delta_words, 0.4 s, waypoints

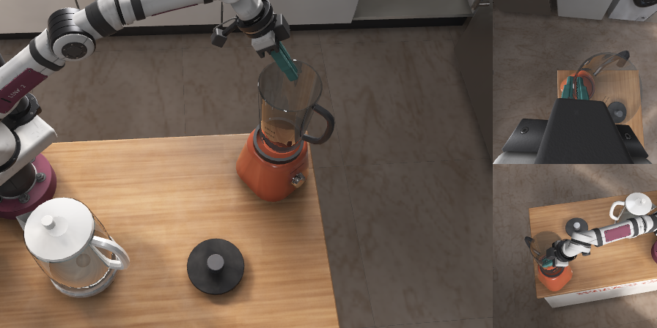R 134 834 644, 51 85 -9, -2 -9 -100, 6. Camera 1162, 5 89 46, 100 -5 0

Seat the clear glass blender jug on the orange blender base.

R down 21 away 1 tipnear 1 close 6
